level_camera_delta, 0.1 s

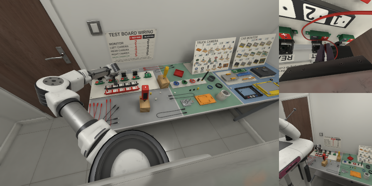R -261 585 623, -40 79 46, -76 -1 -65, 8. Base. Head -11 52. Camera 654, 0 79 61, 100 0 0

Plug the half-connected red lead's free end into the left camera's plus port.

R501504500500500500492 E500500
